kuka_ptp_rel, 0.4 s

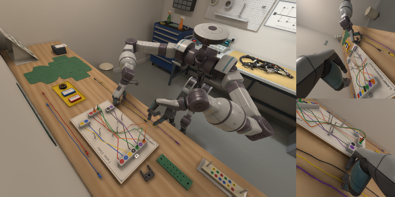R joints 116 63 -91 113 -121 66 -123, 739 -285 0, -10 0 -100, 100 0 -10, 6, tips 24 39 133, 27 77 134, 9 54 93. L joints 106 47 -55 102 87 -58 -50, 825 111 225, 60 -10 -79, 0 99 -12, 9, tips 21 -37 153, 23 -79 155, 8 -54 93. Torso joints 356. Base. Camera 1207 352 777, -59 -45 -67, -68 72 11

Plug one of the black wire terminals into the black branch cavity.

R: PTP_REL {A1 0.06, A2 0.03, A3 0.05, A4 0.08, A5 0.04, A6 0.09, A7 0.00}
R: GRIP(2.0)
R: SET_thumb({thumb_x -0.1, thumb_y 4.4, thumb_z 0.0})
R: SET_index({index_x -0.1, index_y -3.0, index_z 0.3})
L: PTP_REL {A1 0.01, A2 0.04, A3 0.02, A4 0.07, A5 0.00, A6 0.00, A7 0.04}
L: GRIP(9.2)
